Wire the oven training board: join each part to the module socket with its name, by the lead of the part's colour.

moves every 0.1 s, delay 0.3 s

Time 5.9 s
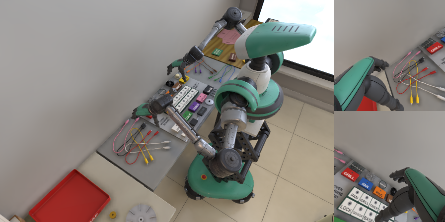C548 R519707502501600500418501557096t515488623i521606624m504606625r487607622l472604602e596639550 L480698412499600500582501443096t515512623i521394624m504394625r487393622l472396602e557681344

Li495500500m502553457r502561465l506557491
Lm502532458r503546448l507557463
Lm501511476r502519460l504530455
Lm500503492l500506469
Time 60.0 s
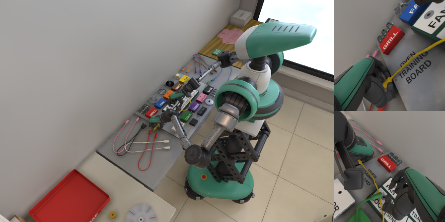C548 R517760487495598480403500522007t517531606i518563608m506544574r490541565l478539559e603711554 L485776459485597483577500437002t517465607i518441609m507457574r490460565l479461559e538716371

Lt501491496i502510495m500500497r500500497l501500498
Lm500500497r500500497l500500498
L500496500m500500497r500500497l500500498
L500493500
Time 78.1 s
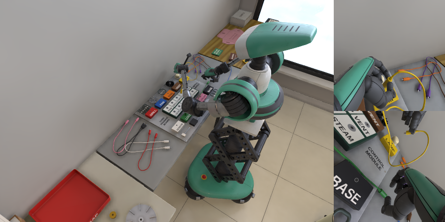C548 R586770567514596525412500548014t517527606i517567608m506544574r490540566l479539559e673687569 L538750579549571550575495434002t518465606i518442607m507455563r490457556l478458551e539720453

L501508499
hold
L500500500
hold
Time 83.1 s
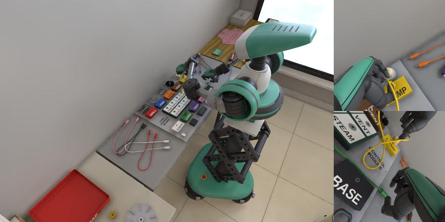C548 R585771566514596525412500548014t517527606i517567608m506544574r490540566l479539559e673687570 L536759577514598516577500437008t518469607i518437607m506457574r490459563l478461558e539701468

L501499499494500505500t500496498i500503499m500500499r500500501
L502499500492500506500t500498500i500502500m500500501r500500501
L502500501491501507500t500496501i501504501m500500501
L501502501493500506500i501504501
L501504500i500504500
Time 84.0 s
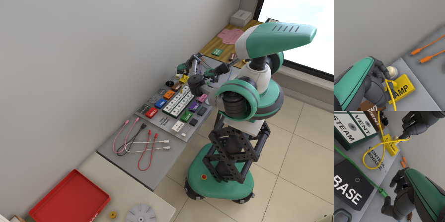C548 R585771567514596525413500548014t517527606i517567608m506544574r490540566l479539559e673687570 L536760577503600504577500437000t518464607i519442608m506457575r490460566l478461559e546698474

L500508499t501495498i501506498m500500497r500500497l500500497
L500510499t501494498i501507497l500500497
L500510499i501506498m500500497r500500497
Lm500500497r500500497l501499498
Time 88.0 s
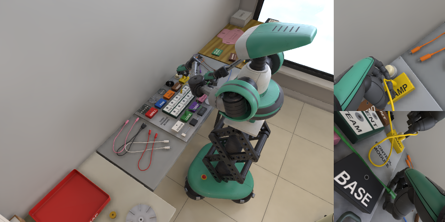C548 R585778567515595526413500548002t517534606i518559608m506543574r490540565l479539559e671692569 L536763576503600504577501436000t518464604i519445606m507455563r490457556l478458551e547699474

R499498501m500500497r500500497
R499495500m500500497r500500497l500500498
R499494501m500500497r500500497l500500498
hold
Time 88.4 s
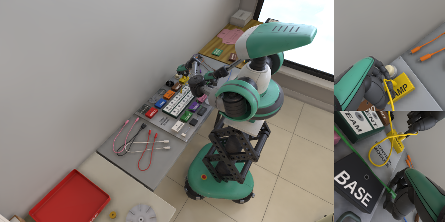C548 R585778567515595526413500548001t518535605i519558607m506543570r490540561l479540555e671692569 L536763576503600504577501436000t518464604i519445606m507455563r490457556l478458551e547699474

R500499501m500500497r499501498l500501498
hold
hold
R497489495m500501498r500501499l500501499 L501503499
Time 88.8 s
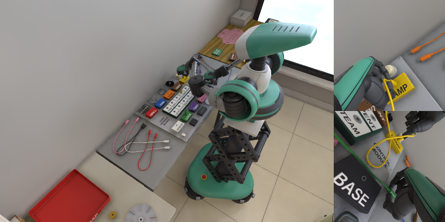C548 R585776567515595526412500548001t517535605i519558607m506544566r491540558l479540553e671691570 L536763576503600504577501436000t518464604i519445606m507455563r490457556l478458551e547699474

R494475490498500500500 L500500499t500500501i500499500m500500503r500501502l500501501
R490462483492498500500 L499499497t500505502i499492501m500501506r500503506l501503503
R489456479486496500500t502509496r500502499 L497496495t500503502i499495502m500501510r500502506l501502507
R486455473482496500500 L494490492t500508501i499491501m500501508
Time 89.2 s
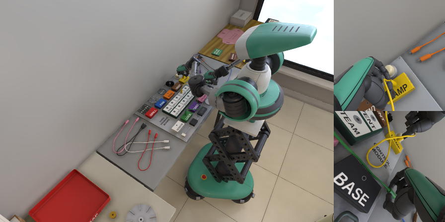C548 R585775566515595526413500548001t517535605i519558607m506544564r490541557l478541552e671691570 L536763576503600504577501436000t518464604i519445606m507455563r490457556l478458551e546699474

R484459470481496499500 L493481491t500507501m500500502r500500502l500500504
R482470467481496500500 L488472485500500499500m500500502r500500502e473490485
R481482466481496500500 L483465480500499496500t500502500r500500502l500500502e468487480
R478492463480497500500 L477464474499497491500r500500502l500500501e464483475
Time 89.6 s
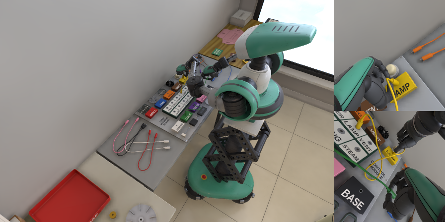C548 R580759558514598511411507544001t518535605i519558607m506545563r490543556l478541551e673684570 L535761575503600504577500437006t518468606i518438608m507457572r490459562l479461557e543699472

R475496460480497501500e475517505 L475470469498496485500r500500502e466483472
R471497457482498502500e470520504 L473484466497495482500e470491470
R469496456483498502500 L472496465497494481500r500501501
R468498455484498502500 L471506460498494482500
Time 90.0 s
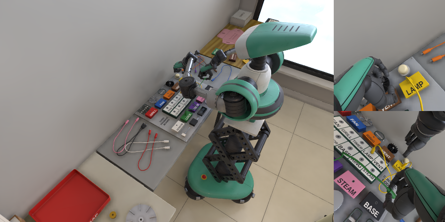C548 R573750543514598486409518536001t518535605i519558607m506545563r490543556l478541551e668686572 L529748567508600504578496438013t518473606i518433608m507457574r490459564l478461560e531695465

R468497457485499503500 L469509456498494484500
R466497457486499504500 L467511453498495487500
R465497458487500505500 L466511452499495489500
R464497459489500505500 L466510452500495491500
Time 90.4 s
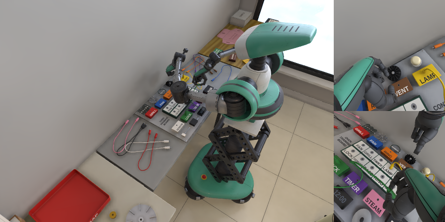C548 R558749523512591461407524527001t518535605i519558607m506545563r490543556l478541551e651698573 L517745551534594502579472445013t518473606i518433608m507457574r490460566l478461560e518695448

R463497461490500505500e463520487 L466510451500496493500
R462497461490500506500e463518485 L466509452500496495500
R461497462491501507500 L466508452501496497500
R462498464492501508500 L467507453502497499500
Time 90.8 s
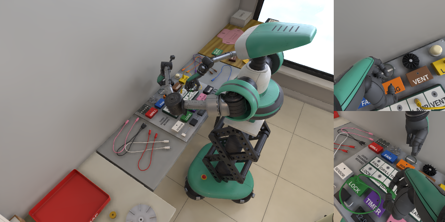C548 R544747506507584446405522523001t518535606i519558607m506545563r490543556l478541551e636708569 L503750532547588504578460451013t518473606i518433608m507457574r490460566l478461560e513699431

R463499467492500509500 L466505452502497500500
R468507473492500509500 L466505452502497502500
R474516480493501510500 L466505452503497503500
R483527488494501510500 L466504453504498505500e504494461
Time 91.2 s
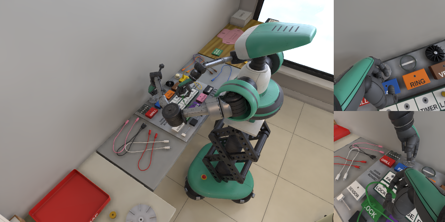C548 R527746491499577436403516520001t518535606i519558607m506545563r490543556l478541551e622715561 L489753513550586508579459454013t518473606i518433608m507457574r490460566l478461560e511700414

R490532494495500510500 L467504453504498506500
R496529498497500507500 L467502454505498508500
R499522500 L469504455506498510500
R500512501 L472508460507498512500
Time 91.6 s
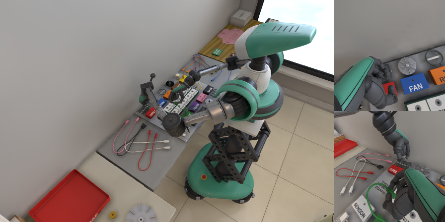C548 R517751483491570430402507519001t518535606i519558607m506545563r490543556l478541551e620721556 L476755497547587513582463455013t518473606i518433608m507457574r490460566l478461560e511699402

L478515467508499513500
L485523477509499514500
R501500501 L491528484508499513500
L497527492506500509500
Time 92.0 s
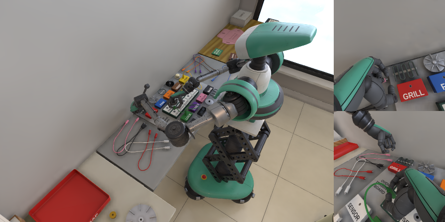C548 R516760482487568428402501519001t518535606i519558607m506545563r490543556l478541551e621724553 L461758478532592523587481455013t518473606i518433608m507457574r490460566l478461560e516697385

L499520497503500505500
L500511500
R500500500499500500500
hold
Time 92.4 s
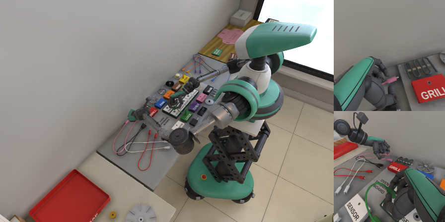C548 R516760483487568428402501519001t518535606i519558607m506545563r490543556l478541551e622724553 L457768473518593533589499454013t518473606i518433608m507457574r490460566l478461560e520700380

hold
hold
hold
hold
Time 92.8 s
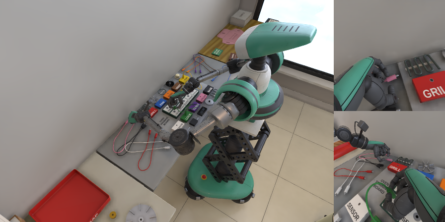C548 R516760482487567427402501519001t518535606i519558607m506545563r490543556l478541551e622724553 L457770473517593533589500455013t518473606i518433608m507457574r490460566l478461560e520700381

hold
R501499499
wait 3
R501504502 L494505503500501500500
R502509503 L488510505500503500500
R502510503 L489514505
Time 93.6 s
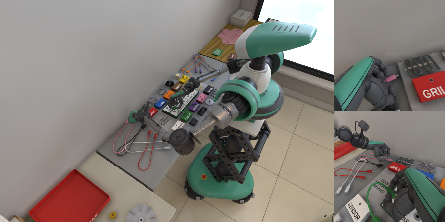C548 R516760482487567427402501519001t518535606i519558607m506545563r490543556l478541551e622724553 L457770473517593533589500455013t518473606i518433608m507457574r490460566l478461560e520700381

R500508501 L494515503
R499507499 L498514501
R498506498 L500509499
R498505499 L500504499e499498501
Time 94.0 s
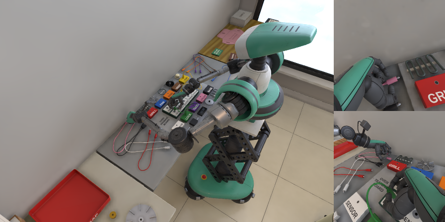C548 R517763483487567427402501519001t518535606i519558607m506545563r490543556l478541551e623725553 L453774475518593533588500452013t518473606i518433608m507457574r490460566l478461560e519704386

R498504500
R500504501501500500500
R501504502
R502503503
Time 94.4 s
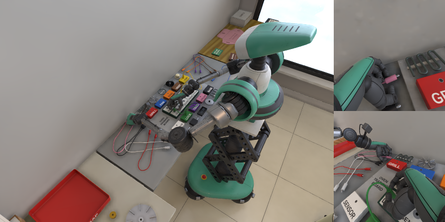C548 R516765483486567427402501519001t519535606i519558607m506545563r490543556l478541551e622725552 L453777475518593533588500452013t518473606i518433607m507457574r490460566l478461560e518704387

R502502505501500500500
R502502506
R502502507501500499500
hold
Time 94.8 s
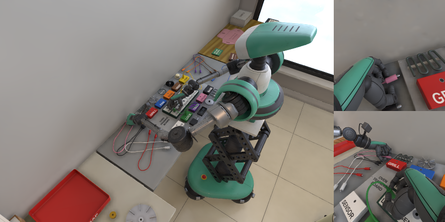C548 R516766483486568428402501519001t519535605i519558607m506545563r490543556l478541551e622725552 L453777475518593533588500452013t518473606i518433607m507457574r490460566l478461560e518704387

R502503503
hold
hold
R503503503504500499500 Lt500495500i500505500
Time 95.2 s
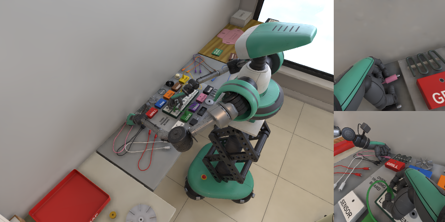C548 R516765485487568428402501519001t519535606i519558607m506545563r490543556l478541551e622724553 L453777475518593533588500452013t518473606i518433607m507457574r490460566l478461560e518704387

R504503503507500498500 L500500501
R504504502506500498500 Li500505500
R502505500503500499500 Lt500498500i500502500
R501506500e499500501
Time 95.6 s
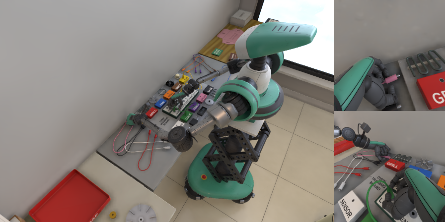C548 R516765485487569429402500519001t519535606i519558607m506545563r490543556l478541551e622724553 L453777475518593533588500452012t518472606i518435608m507457574r490460566l478461560e518704387

R501507500e499500501 Lt500501499i500502499
Lt500498498i501505498m500500497r500499498l501500498
R502505501 Li501505498r500500497
Lt501496499i501505499m500500497r500500497l501500497
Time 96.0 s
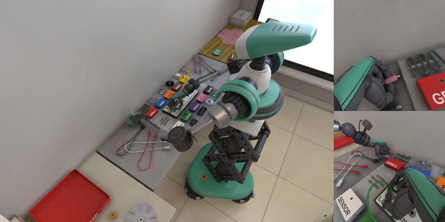C548 R517766485487573433402500519001t520535605i519558608m506545563r490543556l478541551e622724553 L453777475518593533588500452005t518468606i518439608m507457574r490460566l478461560e518704387

L500499500m500500497r500500497
Rt499509497i502489493 L500496501t500496499i500505499m500500497r500500497l501500497
L500493501t500495498i501506498m500500497r500500497
Lt500495498m500500497r500500497l500500498
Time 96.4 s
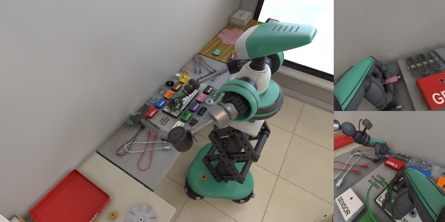C548 R517766485487573433402500519001t520535605i519558608m506545563r490543556l478541551e622724553 L453777475518593533588500452002t518467605i519442607m507457571r490460563l479461557e518704387

L500497500t500494498i501506497m500500497r500500497l500500498
Lm500500497l500499498
Lr499499498
Lm500499498l500499499
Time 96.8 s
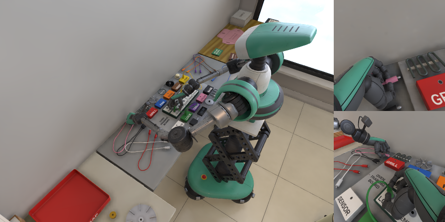C548 R517766485487573433402500519001t520535605i520558607m506545563r490543556l478541551e622724553 L453775475518593533588500452001t518466606i519443608m507457567r491460559l479461554e518703386

Rt499504499i500494497
R501502501t500499500i500499500
R501502501504500499500i500501500 Lm500499499r500498499l500499499
R501502501510500498500t500498500i500502500
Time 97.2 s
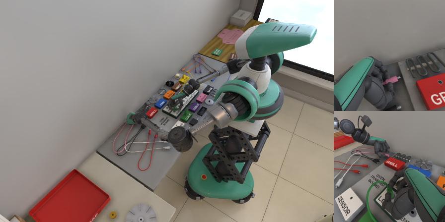C548 R517766485487573433402500519001t520535605i520558607m506545563r490543556l478541551e622724553 L453775475518593533588500452002t517466606i518443608m507456563r490459557l479459552e518703386

R500500500515500497500t500498500i500502500
R500499500517500497500t500498500i500502500
R500495499518500497500
R500491500518500497500t499500500m500499502r500499502l500499501
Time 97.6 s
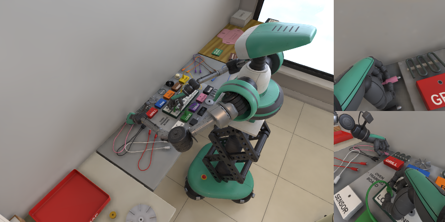C548 R517767486490581442402501519005t520533606i520561608m506545563r490543556l478541551e620724552 L453775475518593533588500452002t517466606i518443608m507455563r490458556l478458551e518703386

R499484500517500497500i499501500m500499506r500498504l500499503
R500481500517500497500t498500501i498501500m500498507r500499503
R500483499515500498500t498499501m500500506r500499506l501499505
R500491499512500498500m500501505
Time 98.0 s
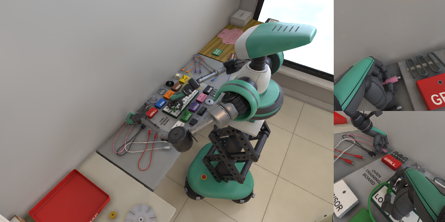C548 R517765486493592461402500519006t520532606i520562608m506544564r490542557l478541552e616723551 L453775475518593533588500452002t517466606i518443608m507455563r490458556l478458551e518703386

R500498500507500499500m500501504r500500504l500500503
Rr500500502l500500502
Rr500500502
hold
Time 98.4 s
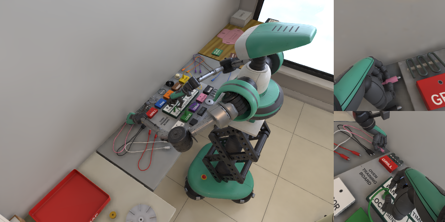C548 R517760487496598479402500519007t518531607i518563608m506544573r490541564l478540557e608720549 L453775475518593533588500452002t517466606i518443608m507455563r490458556l478458551e518703386

Rr500499501l501500501
R500500499501500499500t500503500i500497500
R500500497505500499500t500503499i500498499
R500500494510500498500t500502500i500498500e485494493
R500500495513500498500t500503500i500496500
R500501497513500498500
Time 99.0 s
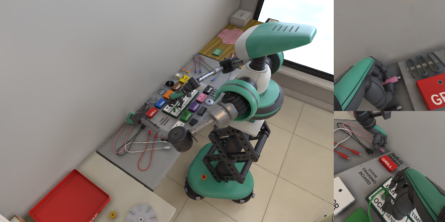C548 R517761487497598481402500519005t517532606i518562608m506544574r490540566l479539559e607720548 L453775475518593533588500452002t517466606i518443608m507455563r490458556l478458551e518703386

R500503499508500498500i500499500
R500505500503500499500t500502498i500497498m500500499
R501505503t500499500i500499500m500500501
R501505504t500499500i500499500m500500501
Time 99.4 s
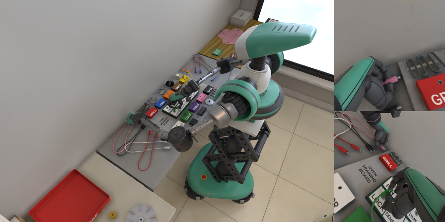C548 R517761486499600497402500519001t518535606i518558608m506544574r490540566l479539559e601718545 L453775475518593533588500452002t517466606i518443608m507455563r490458556l478458551e518703386

R500505504t501504498i501495498m500500498r500501498l500500498
R500506502t500501500i500499500m500501500r500501500l500499500
R501508501t500503499i500498499m500500499r500500499l500500499
R501510501m500500498r500500498l500500499
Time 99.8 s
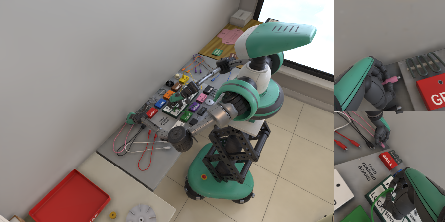C548 R517763487500600498402500519000t518535606i519557607m506543574r490540566l479539559e601718545 L453775475518593533588500452002t517466606i518443608m507455563r490458556l478458551e518703386

R501510501m500500497l500501498
Rt501501501i500497500m500500497r500501498l500501498
Rt501502501
Rr500500498
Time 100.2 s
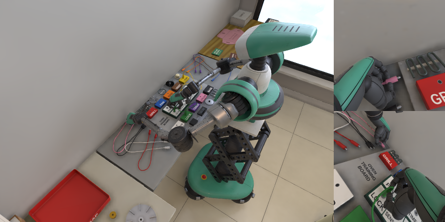C548 R517763487499600498402499519000t517537604i519557606m506544572r490540564l479539558e602718545 L453775475518593533588500452002t517466606i518443608m507455563r490458556l478458551e518703386

Rt501503501i501496500m500500499l500500499
R502509502t501504500i501495499m500500498r499500498l500500498
R503509504
R504509504
R503509503t501505500i500494499m500500498r500501498l501500499
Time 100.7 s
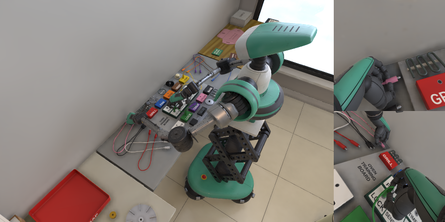C548 R517764487499600498402499519000t517537603i519556606m507544569r490541561l478540555e602719545 L453775475518593533588500452002t517466606i518443608m507455563r490458556l478458551e518703386

Rt501506498
Rt502507498i501494498m500501498r500501498l500501498
hold
Rt502508497i502493497m500501498 L500499500t502494497i502508496r500499500
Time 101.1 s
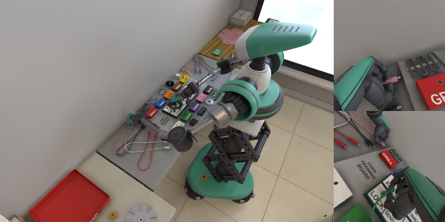C548 R517764488499600498402499519000t517537604i519556606m507544567r490541559l479540554e602719546 L453775475518593533588500452002t517466606i518443608m507455563r490458556l478458551e518703386

R502507500t502509497i502492497m500500499 L499494498500501501500t502492496i502509495
Ri501492497 L499488495500503501500
R502505500t500504499i499496498m500499503r500500502l501500501 L500483491500509503500t501491496i501510495
R502503500t499496500i497506501m500499507r500500504l501499504 L505480487500515505500
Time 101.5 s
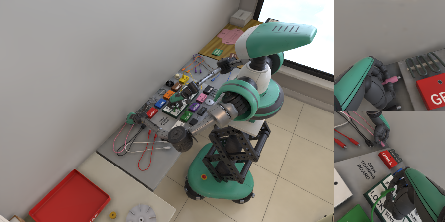C548 R517764488499600498402499519000t518537604i520556606m507545565r490542558l478541552e602719546 L453775475518593533588500452002t518466606i519443608m507455563r490457556l478458551e518703386

R502502500t499489503i497512502m500499508r500497505l501498506 L510480483500518506500
R501500500t500488503i498514502m500500506r500497504l500499503 L516482480500519506500t501490495i502510494
R501498503t500490503i498511502m500500502r500499503l500500502 L522487477499519506500t501488495i502511493
R501494506t501497500i500502501m500500502r500500502l500500502 L526492474499519507500t502487494i503513492
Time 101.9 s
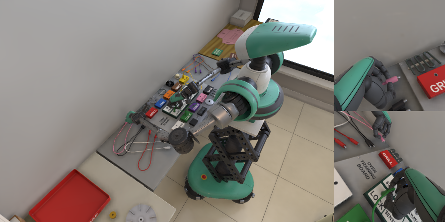C548 R518765488500600498402500519003t517533605i518561606m507543571r490541562l479540556e602719546 L455767470517594530578506438002t518466606i518444608m507455562r490457556l478458551e519699380

R502489509t500500499i500498500 L532497471499520506500t502485493i503514491
R502482511r500501502 L536499469498520505500t502484491i504515489
R503471516500499500500e502486515 L539499466497520505500
R503463520500497499500 L541499463497519505500
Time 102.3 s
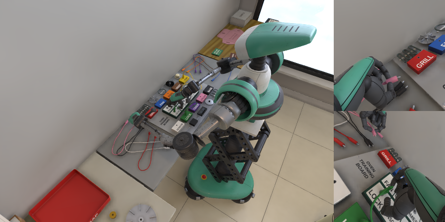C548 R518763490500600498402500519016t517525607i517569608m507543574r490539565l478540559e603718547 L465764459515596524558511419001t518466606i518443608m507455562r490457556l478458551e524693369

R502461521499492498500 L542500461497519505500
R502465518498486497500 L542500460497519504500
R501476512497481497500 L541500459496519503500
R501486507496480497500 L539500458495519502500
